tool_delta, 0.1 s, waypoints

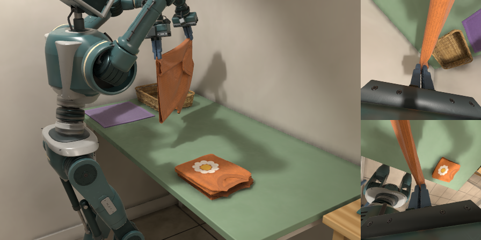R -91 379 1662, 8 97 -22, 94 -14 -29, 4. L 42 380 2067, 24 92 32, -93 13 33, 5. Base. Camera 1579, 0 36 93, 100 1 0

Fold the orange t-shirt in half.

R502514502500500500501 L500500500501501496495 B500500500
